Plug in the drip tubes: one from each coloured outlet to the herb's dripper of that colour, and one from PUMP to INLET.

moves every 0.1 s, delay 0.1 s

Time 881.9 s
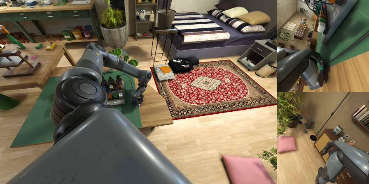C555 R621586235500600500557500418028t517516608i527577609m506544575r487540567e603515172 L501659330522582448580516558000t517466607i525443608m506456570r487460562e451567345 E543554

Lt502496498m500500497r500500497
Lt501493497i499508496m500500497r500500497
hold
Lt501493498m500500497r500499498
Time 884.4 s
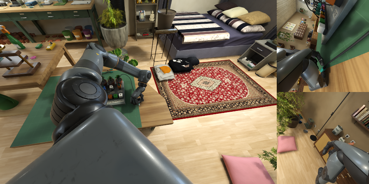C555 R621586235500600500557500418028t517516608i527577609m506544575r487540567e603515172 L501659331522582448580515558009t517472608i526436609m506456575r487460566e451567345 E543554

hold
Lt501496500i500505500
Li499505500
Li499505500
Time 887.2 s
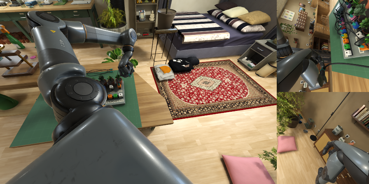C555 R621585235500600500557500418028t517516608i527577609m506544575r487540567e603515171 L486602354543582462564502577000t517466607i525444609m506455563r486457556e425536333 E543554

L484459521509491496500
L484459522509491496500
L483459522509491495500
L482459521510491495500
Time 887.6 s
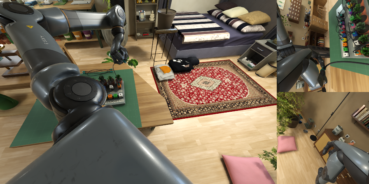C555 R621585235500600500557500418028t517516608i527577609m506544575r487540567e603515171 L479584364552583480553487584000t517466607i525444609m506455563r486457556e418530325 E543554

L480459516510491495500
L477459510508492496500
L477469498504494498500
L480482487499497500500
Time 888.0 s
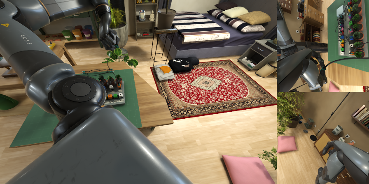C555 R621585235500600500557500418028t517516608i527577609m506544575r487540567e603515171 L470567369558581496542474587000t517466607i525444609m506455563r486457556e413526317 E543554

L488492488
hold
hold
hold
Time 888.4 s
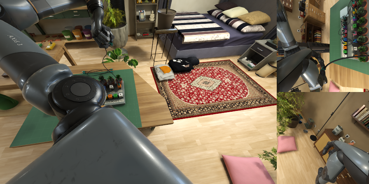C555 R621585235500600500557500418028t517516608i527577609m506544575r487540567e603515171 L467565366558581495541476588000t517466607i525444609m506455563r486457556e411525314 E543554

hold
R500500499
L499500499
R500500500 L499500499
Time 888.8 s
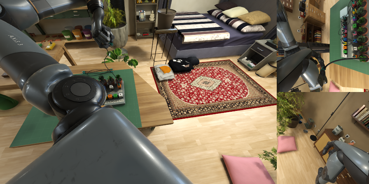C555 R621585235500600500557500418028t517516608i527577609m506544575r487540567e603515171 L467565366558581495541476588000t517466607i525444609m506455563r486457556e411525314 E543554

hold
hold
hold
L500502500500500501500
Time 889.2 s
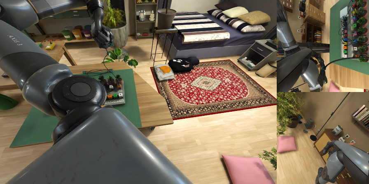C555 R621585235500600500557500418028t517516608i527577609m506544575r487540567e603515171 L467565366558581495541476588000t517466607i525444609m506455563r486457556e411525314 E543554

L500507499501499502500
L501516497502499503500e497502497
L502525495503498504500e495503495
L502533494505497506500i499509494e495502493
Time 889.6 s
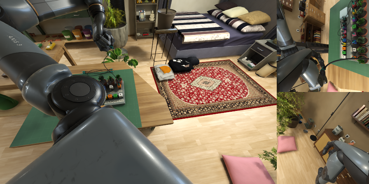C555 R621586235500600500557500418028t517516608i527577609m506544575r487540567e603515171 L467572365554584498541475588000t517466607i525444609m506455563r486457556e410526313 E543554

L501541491506496509500t501492497i499510493e495501492
L500549486508495512500t502490496i499512492e494501491
L497554482510494516500t502488495i499513491e494501491
L494557479512493520500t503486494i499514489e496502494
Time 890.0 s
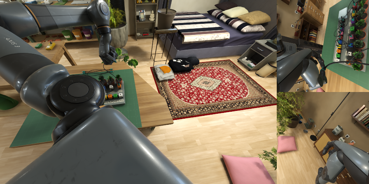C555 R621586235500600500557500418028t517516608i527577609m506544575r487540567e603515171 L466594360538592512539472588000t517466607i525444609m506455563r486457556e408527309 E543554

L491556477513492524500t503485493i499516488e499503500
L490549478514493526500e503504508
L489542479514494527500t504485493e509506518
L488536481513496528500e514508527
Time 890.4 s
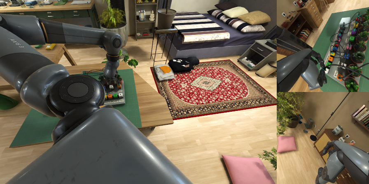C555 R621585235500600500557500418028t517516608i527577609m506544575r487540567e603515171 L460615351500594534542469585000t516466607i525444609m506455563r486457556e409528312 E543554

L488533481513498529500
L489529483513501528500
L489524485512504525500
L491520487511506522500e536513536
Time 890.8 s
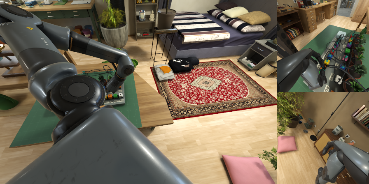C555 R621585235500600500557500418028t517516608i527577609m506544575r487540567e603515171 L454628344465578552556472578000t516466607i525444609m506455563r486457556e420534328 E543554

L493516489510507518500e539511532
L494512491510508515500e536511526
L495511490508509512500e534512521
L496509492506509510500e531511517
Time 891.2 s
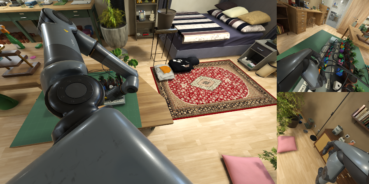C555 R621586235500600500557500418028t517516608i527577609m506544575r487540567e603515171 L451633340457559568571476566000t516466607i525444609m506455563r486457556e437539340 E543554

L497507494505507507500
L498506495504506506500
L499504496503505504500t504486494i499515488
L499503497502503502500t503491496i499511491e512504504
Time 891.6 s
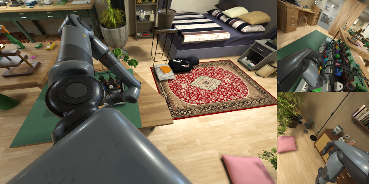C555 R621585235500600500557500418028t517516608i527577609m506544575r487540567e603515171 L450636339459550576580479557000t516466607i525444609m506455563r486457556e445544344 E543554

L499501498501501501500t503493498i499510493
hold
hold
Lt502494498i499508494
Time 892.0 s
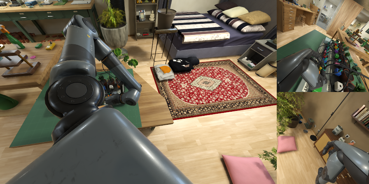C555 R621585235500600500557500418028t517516608i527577609m506544575r487540567e603515171 L450636338459549577580479556001t517467608i525445609m506455563r486457556e447543345 E543554

hold
hold
hold
hold
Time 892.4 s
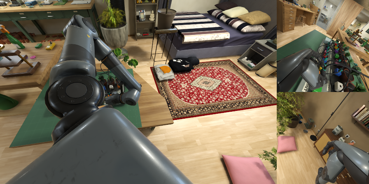C555 R621585235500600500557500418028t517516608i527577609m506544575r487540567e603515171 L450636338459549577580479556001t518467608i525445608m506455563r486457556e447543345 E543554

hold
L496504506498501501500
L492508511496502501500
L494509509
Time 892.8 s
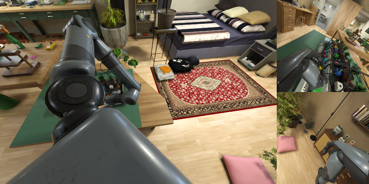C555 R621585235500600500557500418028t517516608i527577609m506544575r487540567e603515171 L448637341460551576581482556001t518467608i525445608m506455563r486457556e446543345 E543554

L498508503
hold
L501501500
hold
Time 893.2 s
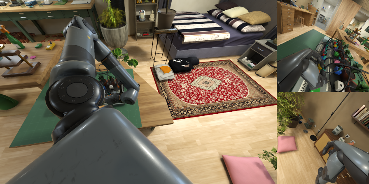C555 R621585235500600500557500418028t517516608i527577609m506544575r487540567e603515171 L447640341460552576581482555001t518467608i525445608m506455563r486457556e447544345 E543554

hold
hold
hold
hold
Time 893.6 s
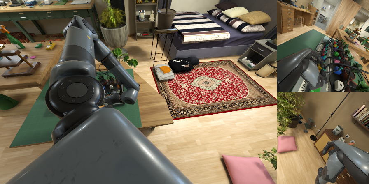C555 R621585235500600500557500418028t517516608i527577609m506544575r487540567e603515171 L448640341460552576581482555001t518467608i525445608m506455563r486457556e447544345 E543554

L501499500
hold
hold
hold
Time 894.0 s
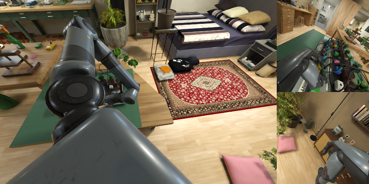C555 R621585235500600500557500418028t517516608i527577609m506544575r487540567e603515171 L448639341460552576581482555001t518467608i525445608m506455563r486457556e447544345 E543554

hold
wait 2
L499497500
L498495500
L498498500
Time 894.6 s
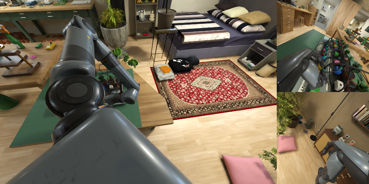C555 R621585235500600500557500418028t517516608i527577609m506544575r487540567e603515171 L447639342460552576581482555001t518467608i525445608m506455563r486457556e446543344 E543554

L499503500
L500506500500500501500
L501506500
L500506500
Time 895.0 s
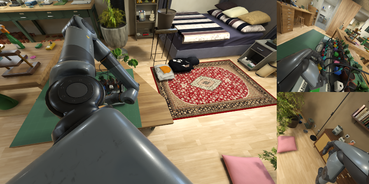C555 R621585235500600500557500418028t517516608i527577609m506544575r487540567e603515171 L447640342460551576582482555001t518467608i525445608m506455563r486457556e447545345 E543554

L499506500
L500506500
L500505500
L500504500t500491496i499509494
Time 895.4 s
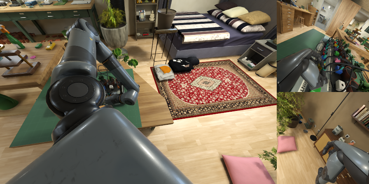C555 R621585235500600500557500418028t517516608i527577609m506544575r487540567e603515172 L447642342460551576581482555001t518468608i525445608m506455563r486457556e448547346 E543554

L500503501t500489496i499510494
Lt500487495i499511493
Lt501486494i499512492
Lt502484493i499514491
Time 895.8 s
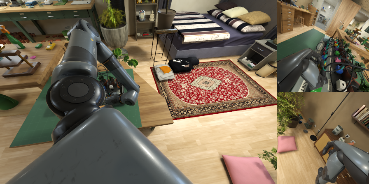C555 R621585235500600500557500418028t517516608i527577609m506544575r487540567e603515172 L447643342460551576581482555001t518467608i525445608m506455563r486457556e448547346 E543554

Lt503481490i499517487
L499504500t503479489i498518486
L499506500t503477488i498520485
L499506500
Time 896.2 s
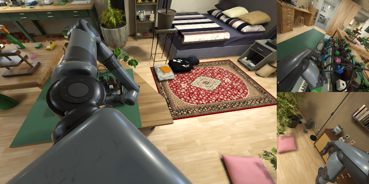C555 R621585235500600500557500418028t517516608i527577609m506544575r487540567e603515172 L447643342460551576581482555001t517467608i525445608m506455563r486457556e449547346 E543554

Lt504477488
L499503501
hold
Lt506476486i499518486
